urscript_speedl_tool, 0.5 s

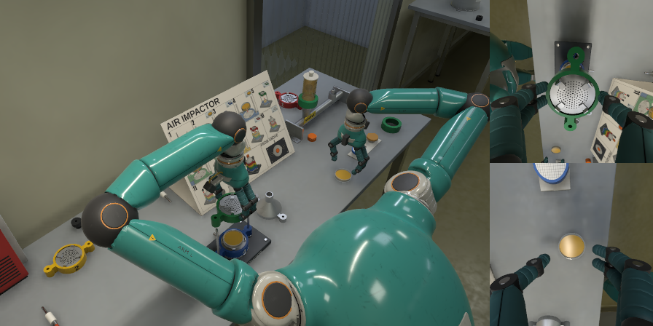R 322 896 970, 0 100 -1, 74 0 -68, 64, tips 0 -41 145, 12 39 147, -12 40 146. L -30 762 677, 1 100 0, -74 1 67, 72, tips 0 48 145, 12 -41 147, -12 -42 147. Base. Camera 957, 0 68 73, 100 0 0

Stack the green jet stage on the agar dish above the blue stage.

speedl(in_tool([0.000, 0.000, 0.000, 0.00, 0.00, 0.00]), a=5) # right
rq_move(125) # right
set_thumb([0.000, 0.000, 0.000]) # right
set_index([0.000, 0.000, 0.000]) # right
set_middle([0.000, 0.000, 0.000]) # right
speedl(in_tool([0.006, -0.006, 0.069, 0.00, 0.00, -0.02]), a=5) # left
rq_move(139) # left
set_thumb([0.000, 0.000, 0.000]) # left
set_index([0.000, 0.000, 0.000]) # left
set_middle([0.000, 0.000, 0.000]) # left
set_base([0.000, 0.000, 0.000])
